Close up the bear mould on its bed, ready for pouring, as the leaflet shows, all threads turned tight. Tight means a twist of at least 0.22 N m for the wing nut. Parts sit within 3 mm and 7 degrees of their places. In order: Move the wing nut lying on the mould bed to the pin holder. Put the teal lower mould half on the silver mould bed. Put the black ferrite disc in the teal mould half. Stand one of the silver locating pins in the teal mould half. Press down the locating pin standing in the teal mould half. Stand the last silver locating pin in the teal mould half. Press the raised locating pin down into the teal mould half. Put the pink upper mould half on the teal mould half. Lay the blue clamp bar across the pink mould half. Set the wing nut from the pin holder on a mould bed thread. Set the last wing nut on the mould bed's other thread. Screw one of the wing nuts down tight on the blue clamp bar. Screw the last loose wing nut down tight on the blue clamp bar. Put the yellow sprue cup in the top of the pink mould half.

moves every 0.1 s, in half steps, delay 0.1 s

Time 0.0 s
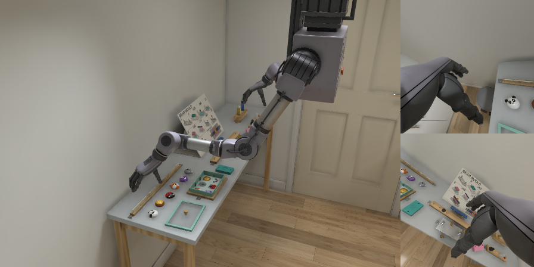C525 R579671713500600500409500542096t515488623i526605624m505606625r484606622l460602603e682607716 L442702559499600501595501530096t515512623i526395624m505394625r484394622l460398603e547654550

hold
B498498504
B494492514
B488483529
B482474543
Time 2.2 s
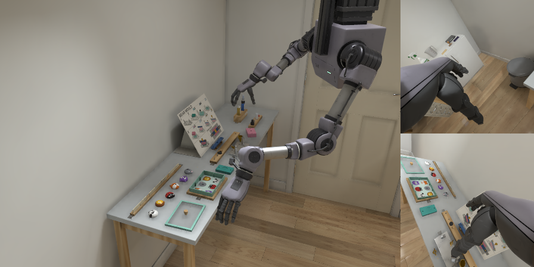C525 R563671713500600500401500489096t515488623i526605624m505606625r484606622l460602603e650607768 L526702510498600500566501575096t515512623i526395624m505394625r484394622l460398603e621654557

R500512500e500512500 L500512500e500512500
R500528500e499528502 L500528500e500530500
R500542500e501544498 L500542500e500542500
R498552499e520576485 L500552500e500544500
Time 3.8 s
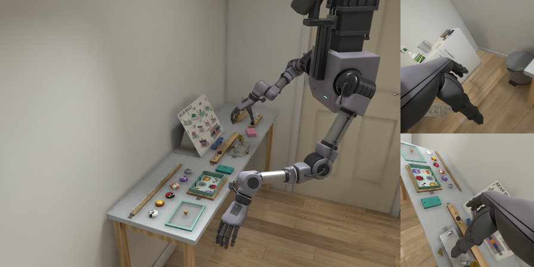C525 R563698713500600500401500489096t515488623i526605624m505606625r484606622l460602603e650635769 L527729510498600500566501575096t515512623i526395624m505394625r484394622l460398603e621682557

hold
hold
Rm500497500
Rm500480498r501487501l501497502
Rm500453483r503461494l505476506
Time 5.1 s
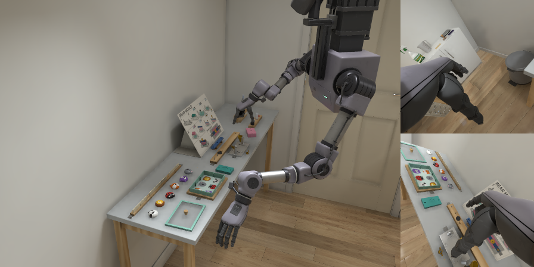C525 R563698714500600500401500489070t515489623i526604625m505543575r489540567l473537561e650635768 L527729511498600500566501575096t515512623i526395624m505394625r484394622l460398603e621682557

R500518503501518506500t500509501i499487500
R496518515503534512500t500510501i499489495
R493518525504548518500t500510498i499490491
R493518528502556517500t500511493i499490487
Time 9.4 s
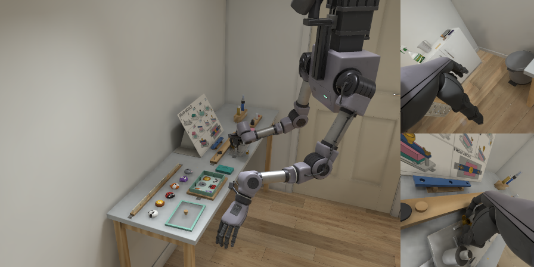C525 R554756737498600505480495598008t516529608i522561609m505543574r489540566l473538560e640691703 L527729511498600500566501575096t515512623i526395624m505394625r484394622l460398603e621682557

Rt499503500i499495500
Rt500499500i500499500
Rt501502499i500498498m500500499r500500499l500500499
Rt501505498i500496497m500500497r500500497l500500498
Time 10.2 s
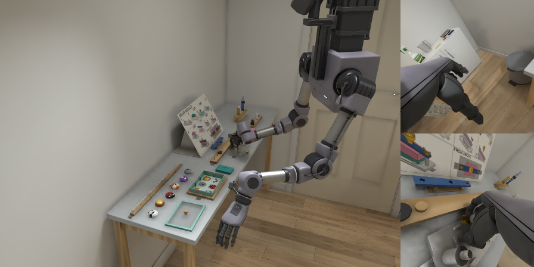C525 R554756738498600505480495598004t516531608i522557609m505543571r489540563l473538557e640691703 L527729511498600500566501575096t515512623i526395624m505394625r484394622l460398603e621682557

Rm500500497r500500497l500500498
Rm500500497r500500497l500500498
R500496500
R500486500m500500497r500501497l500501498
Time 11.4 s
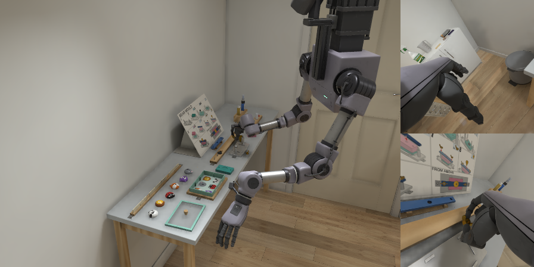C525 R556745754486598513482485597004t515531608i522557610m505545563r488543556l472539551e648687717 L527730510499600500566501575096t515512623i526395624m505394625r484394622l460398603e621682557

R508510606495504491500
R507520592488504483500
R502524565488504483500
R500522538490502490500
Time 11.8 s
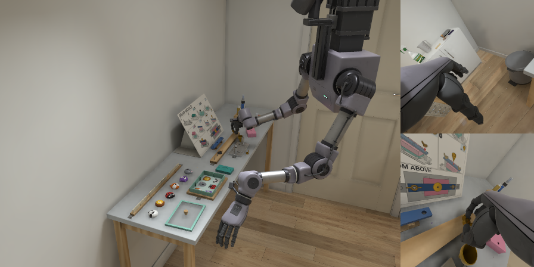C525 R558747777493599509484490598004t515531608i522557610m505545563r488543556l472540551e644680732 L527730511498600500566501575096t515512623i526395624m505394625r484394622l460398603e621682557

R502516520
R502506507
R500502500501500498500
hold
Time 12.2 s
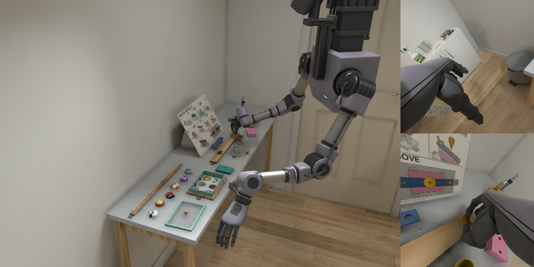C525 R559750782497600505485495599004t515531608i522557610m505545563r488543556l472540551e640679734 L527730511498600500566501575096t515512623i526395624m505394625r484394622l460398603e621682557

hold
R500508500502500497500
R499516502503500492500
R498518499505498491500
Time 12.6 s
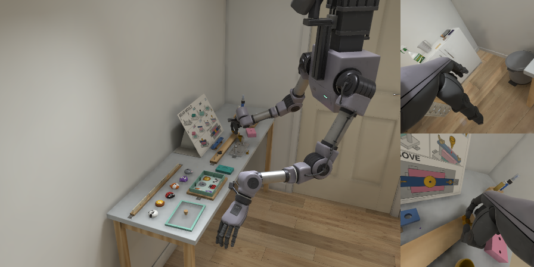C525 R559751782499600506485494599004t515531608i522557610m505545563r488543556l472540551e639679733 L527730511499600500566501575096t515512623i526395624m505394625r484394622l460398603e621682557

R498516499505498491500
R501516498 L500500500
R500512500
R500508500
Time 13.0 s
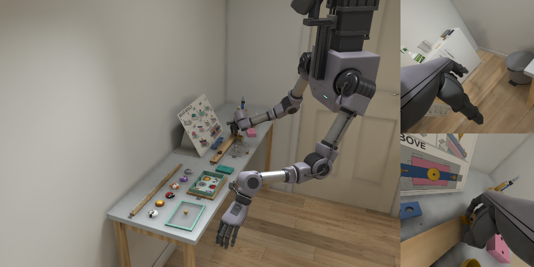C525 R559755782505600508484493598004t515531608i522557610m505545563r488543556l472540551e634681729 L527729510498600500566501575096t515512623i526395624m505394625r484394622l460398603e621682557

hold
hold
Rt501505498i499495497
Rt501502499i500498499
Rt500499500i500501500
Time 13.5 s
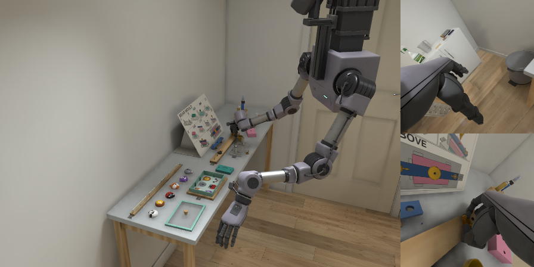C525 R558755782504600508484493598005t515531608i522557610m505545563r488543556l472540551e634681729 L527730511498600500566501575096t515512623i526395624m505394625r484394622l460398603e621682557

hold
Rt500499500i500501500
Rt500498500i500501500
Rt500496501i500503500
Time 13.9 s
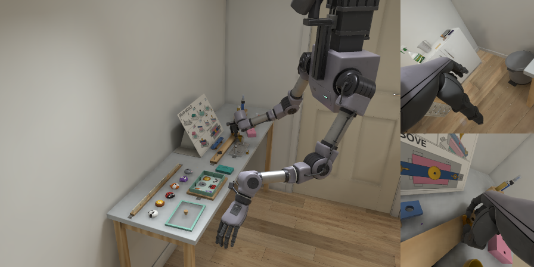C525 R558755782505600508484493598006t515531607i522559610m505545563r488543556l472540551e634681729 L527729511498600500566501575096t515512623i526395624m505394625r484394622l460398603e621682557

Rt500491501i501510500m500499503r500499503l500499502
Rt500489503i501513500m500499507r500498506l500499504
Rt501489502i501508500m500498508r500497507l501498505
Rt501492502i500502500m500499507r500498506l500499505
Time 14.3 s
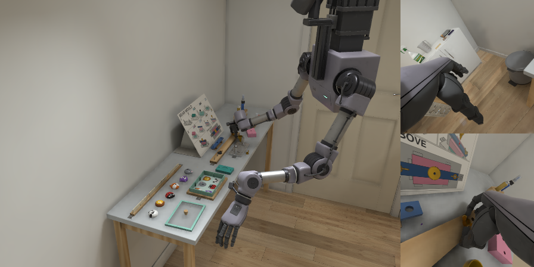C525 R558755783504600508484493598017t515524607i523569610m505544567r488541560l473539554e634681729 L526729511498600500566501575096t515512623i526395624m505394625r484394622l460398603e621682557

Rt501494501m500500505r500499504l500499504
R502504497r500500503l500500503
Ri500499500
Rt500498501
Rt500499501
R502502497
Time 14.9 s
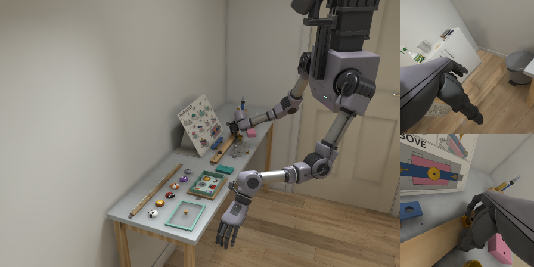C525 R558755783504600508484493598021t516519608i523569609m505543574r489540566l473538559e634681729 L527729511498600500566501575096t515512623i526395624m505394625r484394622l460398603e621682557

R502490497t500500501
R503474500t500500502
R502454501t500503500
R499442502t500504499
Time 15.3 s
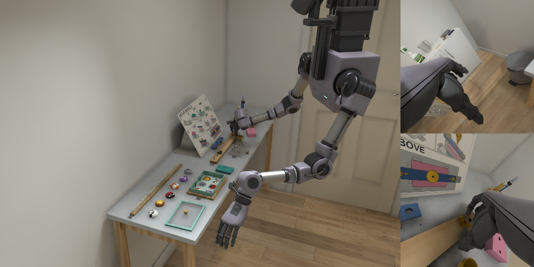C525 R559751782504600508484493598021t516520609i523568609m505543574r489540566l473538559e636681730 L527729510499600500566501575096t515512623i526395624m505394625r484394622l460398603e621682557

R500446500t500504499
R500458500
R500478500
hold
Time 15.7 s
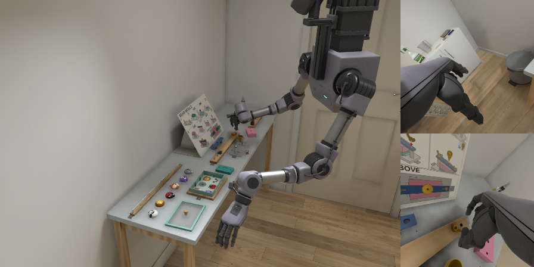C525 R559741782504600508484493598017t516524608i523568609m505543574r489540566l473538559e640677736 L527729511498600500566501575096t515512623i526395624m505394625r484394622l460398603e621682557

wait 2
Rt500500501i500501502m500500501
Rt499495508i501509510m500501512
Rt499482515i502522516m500512533
Rt499471514i502530513m500542547
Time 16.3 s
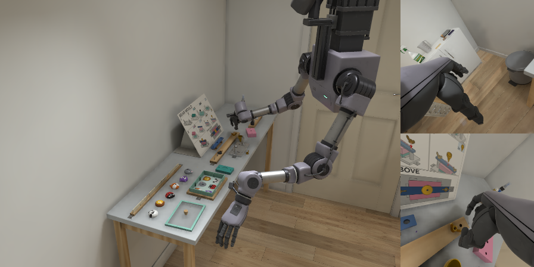C525 R559741782505600508484493598019t516523611i523571613m505543577r489540566l473538559e640677737 L527729510498600500566501575096t515512623i526395624m505394625r484394622l460398603e621682557

Rt500470507i502524505m500555539
Rm500545518
Rt501491498i501506498m500528502
Rm500513499
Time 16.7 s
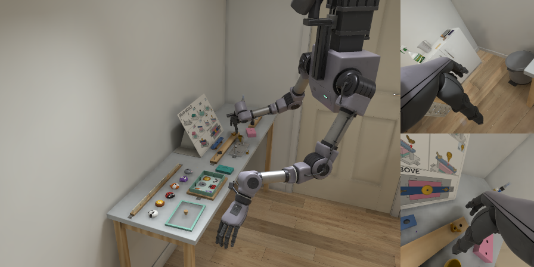C525 R559741782505600508484493598092t515491624i526602626m505593626r489540566l473538559e640677737 L527729510498600500566501575096t515512623i526395624m505394625r484394622l460398603e621682557

hold
hold
hold
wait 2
R497492490500492497500t500507501i500499500m500498500
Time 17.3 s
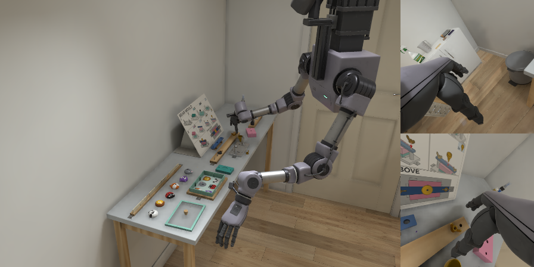C525 R559741782505600508484493598096t515488623i526603625m505606625r489540566l473538559e640677737 L527729510498600500566501575096t515512623i526395624m505394625r484394622l460398603e621682557

R496482476500482497500t500511501i500496500m500494500
R490478451500468497500t500510501i499493500m500491500
R484478429501452496500t500507501i499494499m500489500
R479480407502440494500t500505501i500504499m500499501
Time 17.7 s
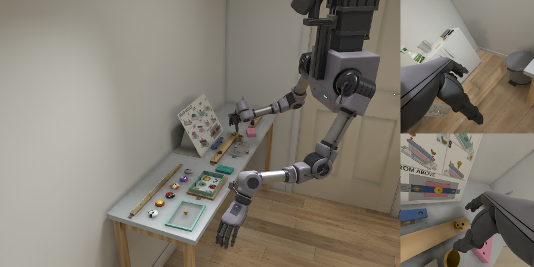C525 R557737775505599509466493594084t515498624i525596627m505599625r489540566l473538559e643677737 L527730511499600500566501575096t515512623i526395624m505394625r484394622l460398603e621682557

R479484397502436494500t500510501i500502500m500497501r500500498l500500499
R478488392504434495500t499501500i500499499m500497500r500500501l500500501
R478490392504434495500i500498499m500496499r500500501
R477494390504434495500i500499499l500500501
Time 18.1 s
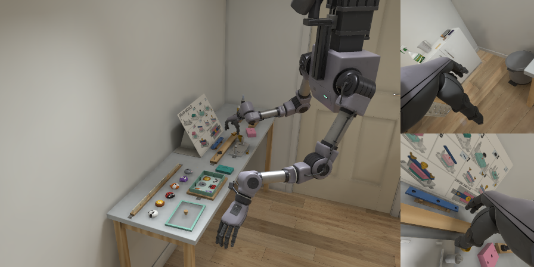C525 R552733753504599515426493567075t515504625i525595626m505594626r489540565l473538559e650680731 L527729510499600500566501575096t515512623i526395624m505394625r484394622l460398603e621682557

R477496390504432495500i500501500
R477498390504432498500t500499500i500497500
R478498392504434498500
R478502392504432498500
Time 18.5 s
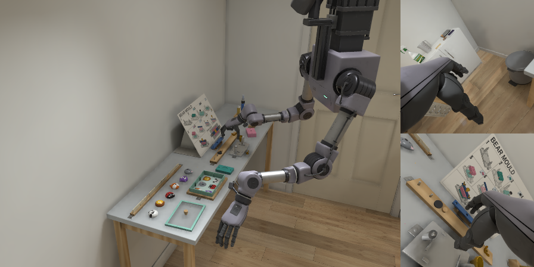C525 R547732730498598520403494523077t515501625i525594626m505593625r489540566l473538560e653686719 L527729511498600500566501575096t515512623i526395624m505394625r484394622l460398603e621682557

R478502392506432499500
R478504392504432501500
R479508394504434501500
R477508396504434501500
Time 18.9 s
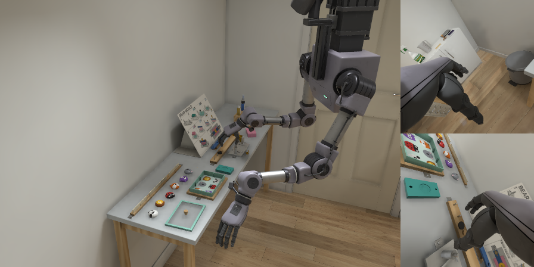C525 R542733707488597521404494473077t515501625i525593625m505593625r489540566l473538560e651691705 L527729510499600500566501575096t515512623i526395624m505394625r484394622l460398603e621682557

R479510397503432502500
R481514401503432502500
R483518405505432504500
R484526416502436504500
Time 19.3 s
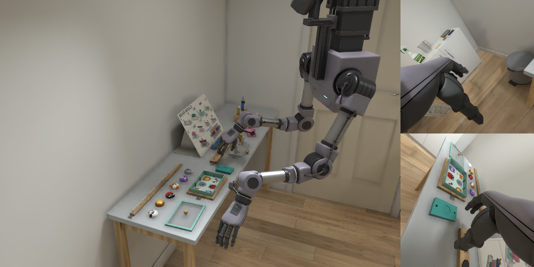C525 R537735685477596517429495430077t515501625i525593625m505593625r489540566l473538560e645693693 L527730511499600500566501575096t515512623i526395624m505394625r484394622l460398603e621682557

R487534436500444503500
R493538464499466502500
R497534488499488502500
R501522498
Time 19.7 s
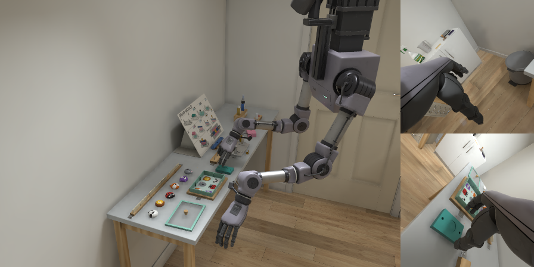C525 R535742673470595510455495411077t515501625i525593625m505593625r489540566l473538560e638692689 L526729510498600500566501575096t515512623i526395624m505394625r484394622l460398603e621682557

hold
hold
hold
R502514501
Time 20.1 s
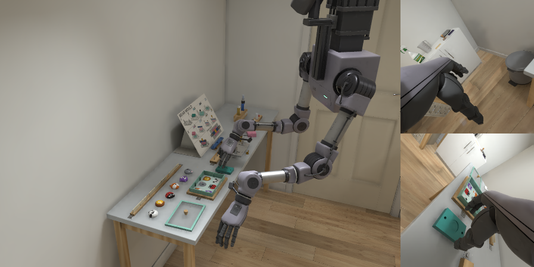C525 R535744673469595509456495410077t515501625i525593625m505593625r489540566l473538560e638692689 L527729510498600500566501575096t515512623i526395624m505394625r484394622l460398603e621682557

R502528501500502497500
R500532500
R498528499
R500526500
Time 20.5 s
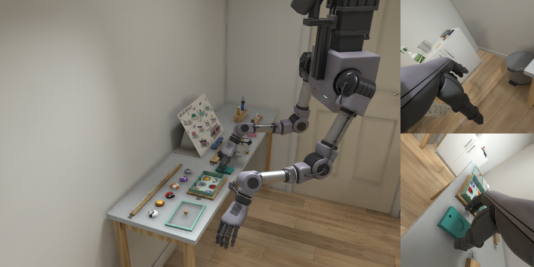C525 R535749673471595509455495411077t515501625i525593625m505593625r489540566l473538560e637692689 L527729510498600500566501575096t515512623i526395624m505394625r484394622l460398603e621682557

R502524501
R502520501
R500518500
hold
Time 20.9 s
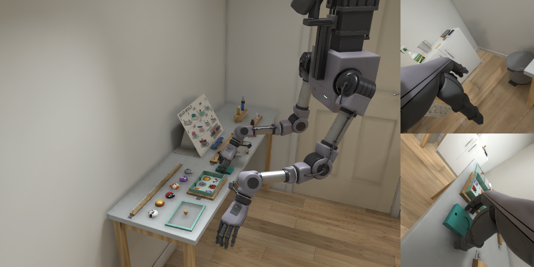C525 R535754674471595510455495411077t515501625i525593625m505593625r489540566l473538560e636692689 L527729510498600500566501575096t515512623i526395624m505394625r484394622l460398603e621682557

R500502500
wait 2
Rt501503500i500497500m500496500
Rt501504500i500495500m500495500
Rm500495500
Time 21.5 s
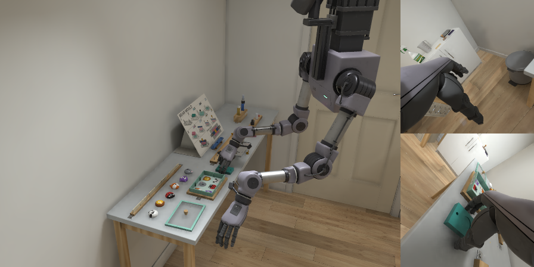C525 R535755674471595510455495411075t514501624i525591625m505592625r489540566l473538560e636692689 L527729511498600500566501575096t515512623i526395624m505394625r484394622l460398603e621682557

Rt501505500i500495500m500495500
Rt501505500i500495500m500495500
Rt501505500i500495500m500495500
Rt501506500i500495500m500495500
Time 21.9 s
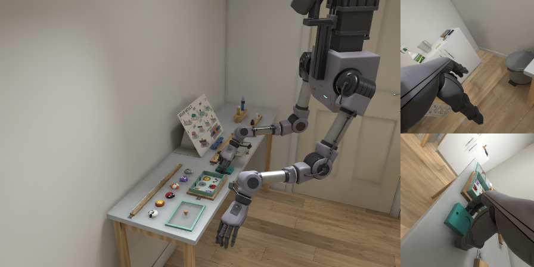C525 R535755674471595510455495411066t514504624i524585625m505585625r489540566l473538560e636692689 L527729511498600500566501575096t515512623i526395624m505394625r484394622l460398603e621682557

Rt501506500i500495500m500495500
Rt501506500i500495500m500495500
Rt501506500i500495500m500495500
Rt501506500i500495500m500495500
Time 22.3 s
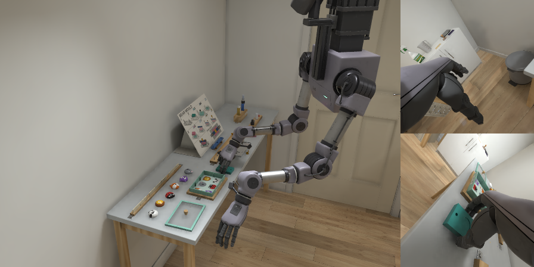C525 R535755674471595510455495411056t515508624i523579625m505579625r489540566l473538560e636692689 L527729511498600500566501575096t515512623i526395624m505394625r484394622l460398603e621682557

Rt500501500i500499500m500501500
Rt501510500i500497499m500497499r500500499l500500499
Rt501518499i500493499m500493498r500500497l500500497
Rt502525497i499490498m500489497
Ri499490499m500490498r500500497
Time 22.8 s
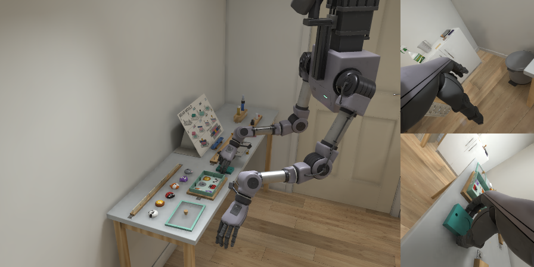C525 R535755674471595510455495411053t514509624i523578625m505578625r489540564l473538558e636692689 L527729511498600500566501575096t515512623i526395624m505394625r484394622l460398603e621682557

Rt503524497i499488499m500489498r500500497l500500498
Rl500500498
Rr500500497l500500498
Ri499489498r500500497l500500498
hold
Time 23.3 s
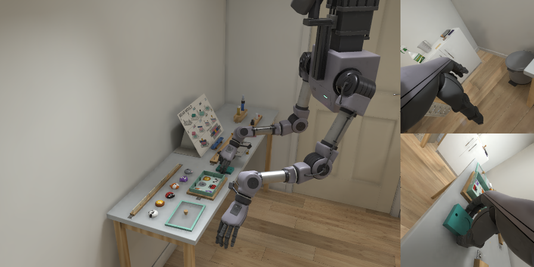C525 R535755674471595510455495411052t514510624i523577626m505578625r489540560l473538555e636692689 L527729511498600500566501575096t515512623i526395624m505394625r484394622l460398603e621682557

R500498500r500501497l500501498
R500488500
R500474500499502502500
R499464502r500501499l500501498
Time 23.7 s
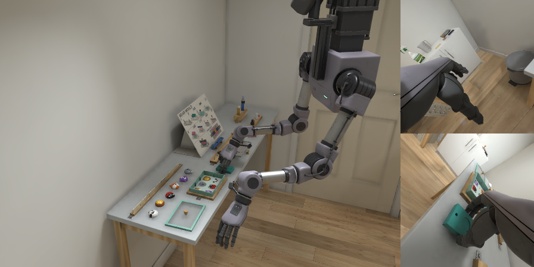C525 R535753674470595510455495411052t515510624i523577625m505578625r488541557l473538553e636692689 L527729510499600500566501575096t515512623i526395624m505394625r484394622l460398603e621682557

R506454512498508499500
R512442530497520500500
R522440553493536502500
R532446576489550504500
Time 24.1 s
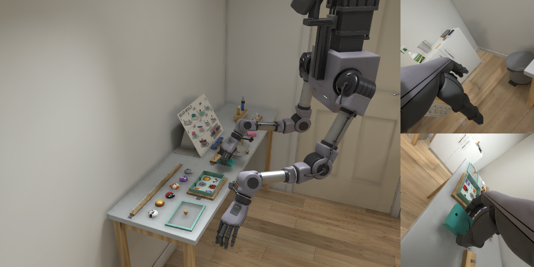C525 R537742678471595511445493417052t515510624i523577625m505578625r488542556l472539551e640693691 L526729510498600500566501575096t515512623i526395624m505394625r484394622l460398603e621682557

R539456589488556503500
R541466593488558503500
R538476591490560503500
R538484591494562501500
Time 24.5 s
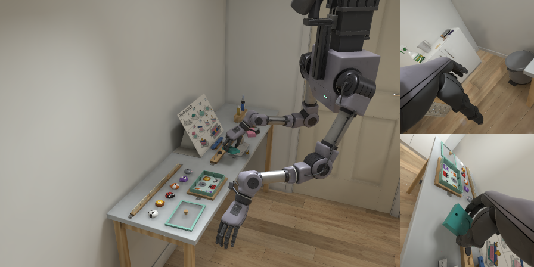C525 R545733697474596514416485448052t515510624i523577625m505578625r488542556l472539551e656690704 L527729511499600500566501575096t515512623i526395624m505394625r484394622l460398603e621682557

R538492588497562500500
R538496591497562500500
R536504587500562497500
R531508580505560491500
